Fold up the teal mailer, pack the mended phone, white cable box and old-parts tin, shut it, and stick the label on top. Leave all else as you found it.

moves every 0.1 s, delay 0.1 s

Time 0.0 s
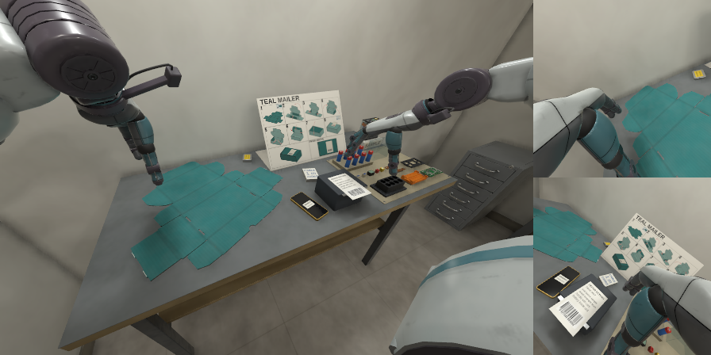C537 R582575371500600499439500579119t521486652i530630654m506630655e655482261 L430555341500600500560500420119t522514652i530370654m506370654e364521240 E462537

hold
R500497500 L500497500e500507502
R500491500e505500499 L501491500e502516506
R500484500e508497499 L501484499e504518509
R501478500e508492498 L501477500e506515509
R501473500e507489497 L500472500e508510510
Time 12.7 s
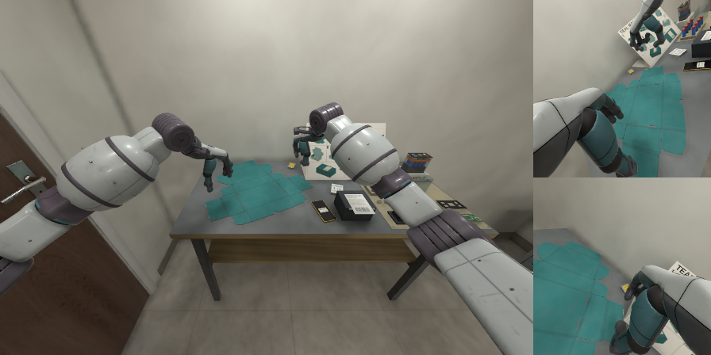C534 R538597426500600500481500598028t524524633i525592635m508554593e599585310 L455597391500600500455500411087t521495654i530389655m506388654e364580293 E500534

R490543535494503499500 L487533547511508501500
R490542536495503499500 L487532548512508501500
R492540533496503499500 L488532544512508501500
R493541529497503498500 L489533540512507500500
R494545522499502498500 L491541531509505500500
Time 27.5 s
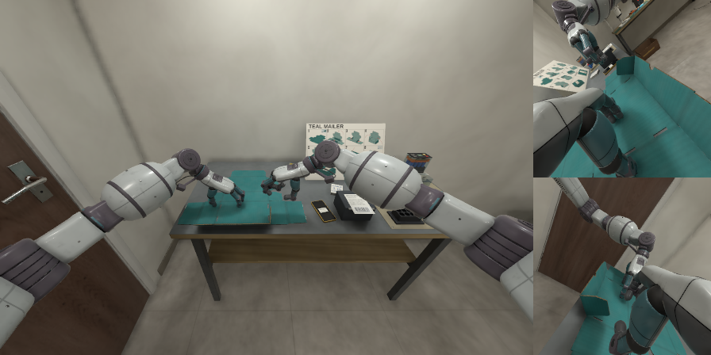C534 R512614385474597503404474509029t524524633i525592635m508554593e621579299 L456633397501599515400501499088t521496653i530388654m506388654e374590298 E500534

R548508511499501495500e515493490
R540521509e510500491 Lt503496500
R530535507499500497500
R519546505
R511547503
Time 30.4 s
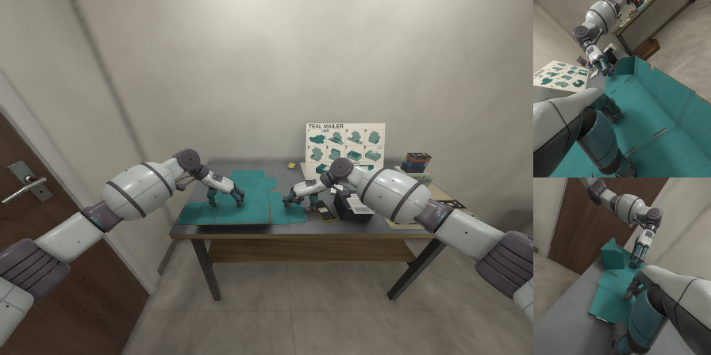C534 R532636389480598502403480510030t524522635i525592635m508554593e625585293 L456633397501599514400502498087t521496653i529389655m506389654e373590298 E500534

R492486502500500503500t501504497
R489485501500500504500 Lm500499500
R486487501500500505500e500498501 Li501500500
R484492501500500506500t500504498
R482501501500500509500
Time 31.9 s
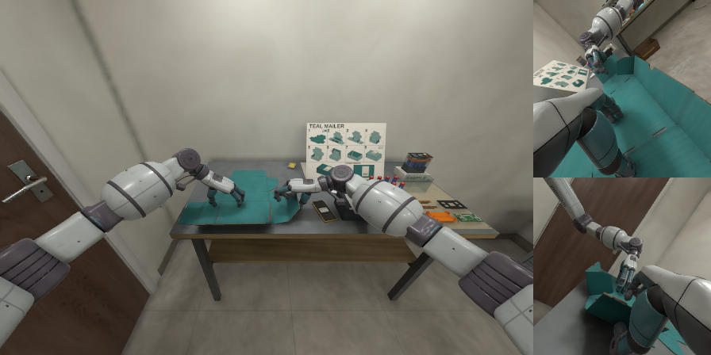C534 R517627389448585505415448509032t523521635i525592635m508554593e620596291 L456633397501599514400501499087t520495653i530387654m506389654e374590298 E500534

R477479502500500497500t501502499
R475482502500500495500m500500501
R476485502499500493500t501504498
R488475503498500489500t501504498e498468518
R502465507498501486500t501504497e502456519
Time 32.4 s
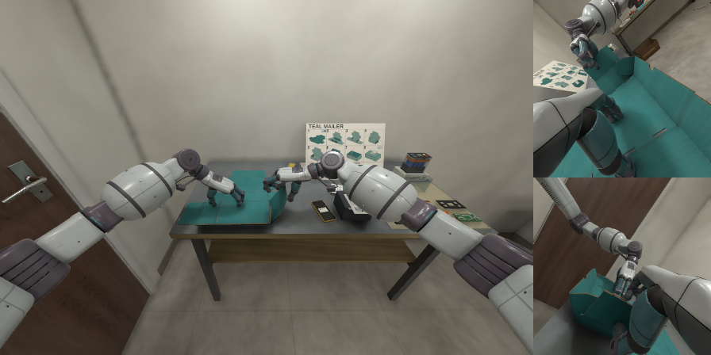C534 R507616389454589505412454509032t524521635i525592635m508555593e618589297 L456633397502599514400502499088t520496653i530388654m506389654e374590298 E500534

R511470523499503486500
R512488537498504488500t500502498
R511502547498505491500t500501499
R511510549499505493500t499500500e473486521
R510521542499505494500t499499501
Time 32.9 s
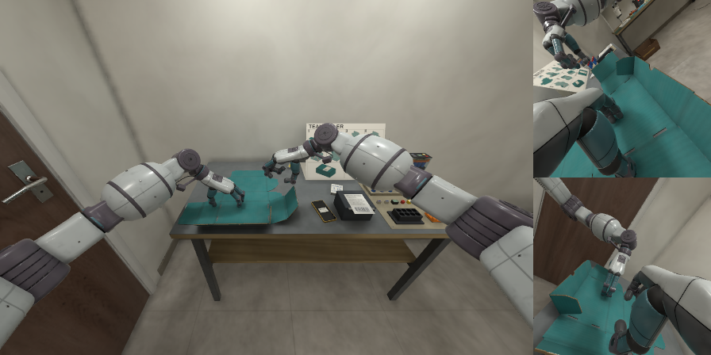C534 R512605402475597504405474515028t525525632i525592635m508555593e612572308 L456633397501599514400502499087t520496653i530388654m506389654e374590298 E500534

R507531533500504495500
R504544519
R502551508e492519498
R502554502e495522495
R501551501e494522495
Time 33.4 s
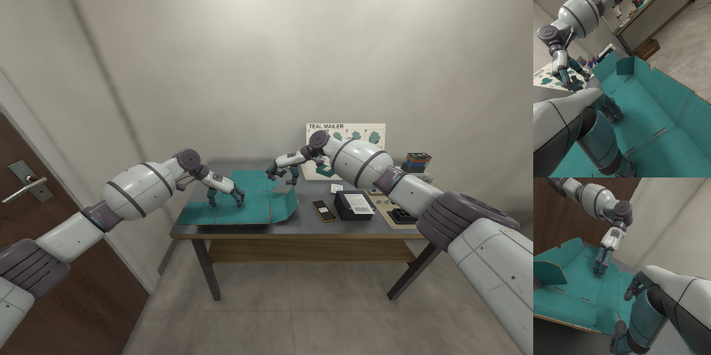C534 R516622416481598504404481520028t524524633i525592635m508555593e602575313 L456633397501599514400502499087t520496653i530388654m506389654e374590298 E500534

R499539502e494517497
R496525502e495510499
R493511501
R491505501
R489504501
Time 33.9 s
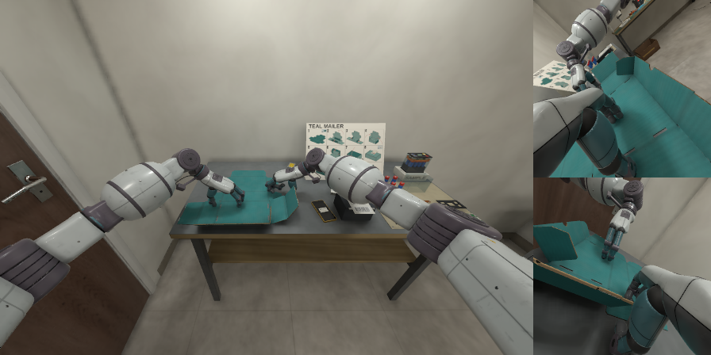C534 R515638416481598504404481520028t524524633i525592635m508555593e599582313 L456633397501599514400502499088t520496653i530388654m506389654e374590298 E500534

R490504501
R493503501
Rt501500501
hold
hold
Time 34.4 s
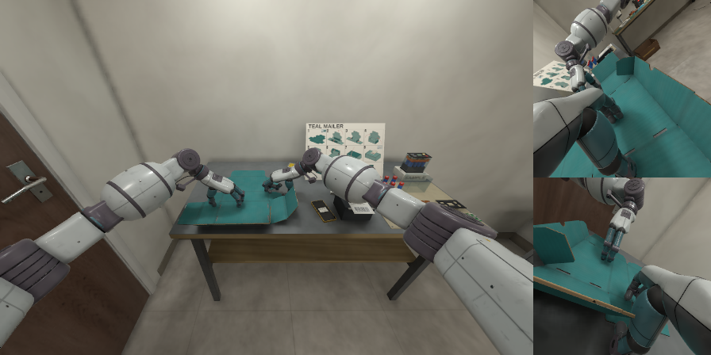C534 R512638416482598504404481520030t524523633i525592635m508555593e597582313 L456633397502599514400502499088t520497653i530389654m506389654e373590298 E500534

R497502501t501501500
R497500501500501501500t501502500
R497498501500501502500
R497495501t501502499
R496492501500500503500
R494489501500500503500
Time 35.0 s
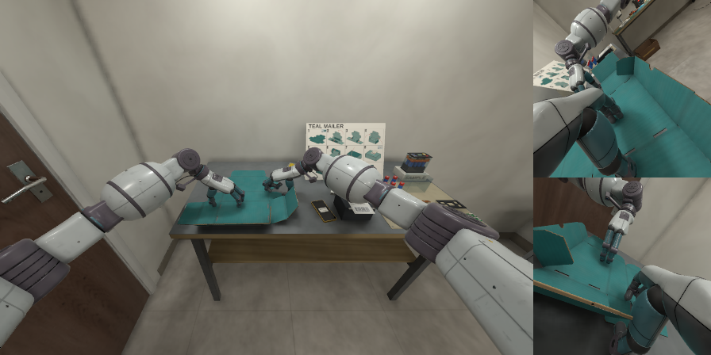C534 R512636416480598505404480521030t524523635i525592635m508555593e598582313 L456633397502599514400502499088t520497653i530388654m506389654e373590298 E500534

R492488501500500504500t501503498
R489487501500500504500
R485492501500500503500t501503497
R479496501e494497503
R474502500
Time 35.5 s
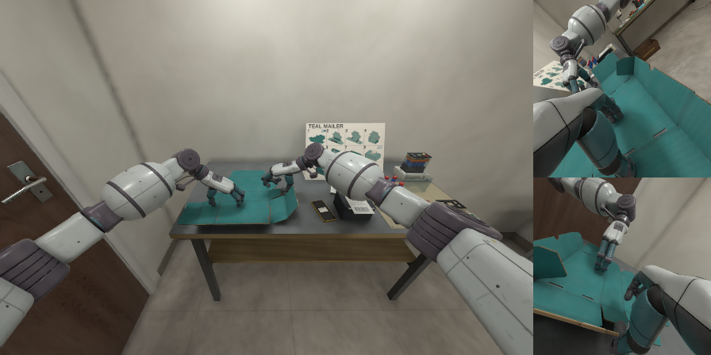C534 R509629416475597506405474520029t524524633i525592635m508555593e598581313 L456633397502599514400502499088t520497653i530389654m506389654e373590298 E500534

R470506500t501502500
R468510500
R468513501t501498503
R469517501t500495504
R473518501t499491506
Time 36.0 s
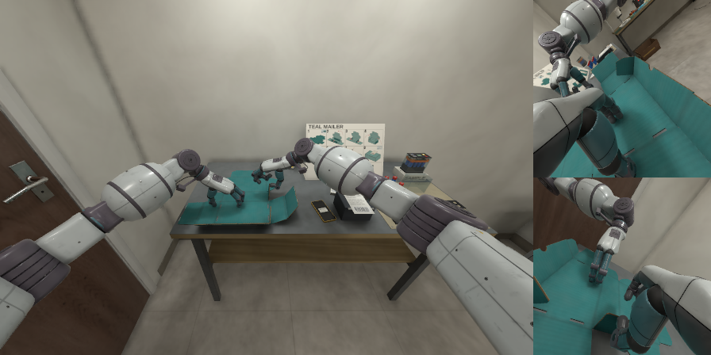C534 R497624417475597505405475520020t525533628i525592635m508555593e592579317 L456633398502599515400502498087t519496653i529388654m506389654e374590298 E500534

R476511502t499494504e488504502
R479509501t499496503
R482512501t499498502
R486514501
R492513502t500501500
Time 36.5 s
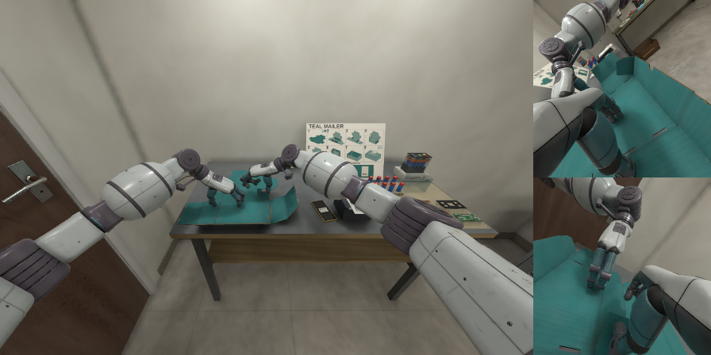C534 R485631416475597505406474520031t524522635i525592635m508555593e585582318 L456633397501599514400502499087t520496653i530388654m506389654e374590298 E500534

R494511502 L499509501
R496507502 L500490501e497493501
R499501501t500501499 L500468501500499499500e495484504
R503484500500500498500t500501499 L500449500500498499500t501500500i500499500e493480504
R505467499500500496500 L499448495500496498500t500501500i500499500e490482501
